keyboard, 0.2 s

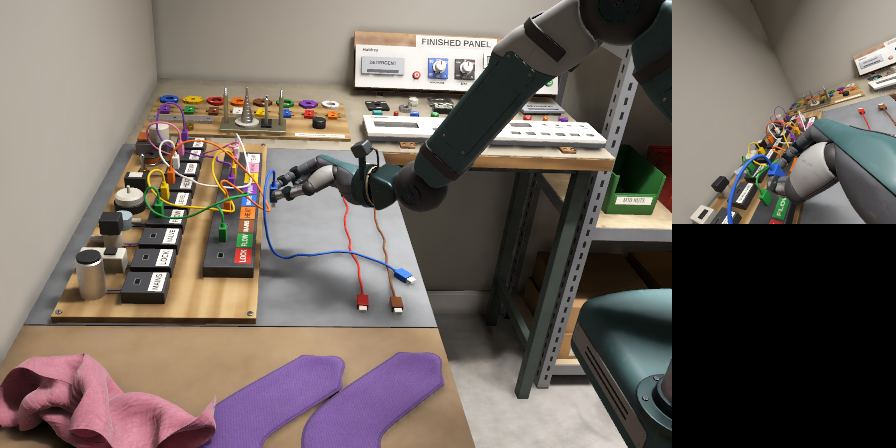R -62 473 937, -92 38 -11, -12 -1 99, 6, tips 15 32 124, 16 61 126, 7 45 64. Base. Camera 608, 3 49 87, 100 -6 0

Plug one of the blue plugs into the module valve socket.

> a7 f4 w28 e2 x6
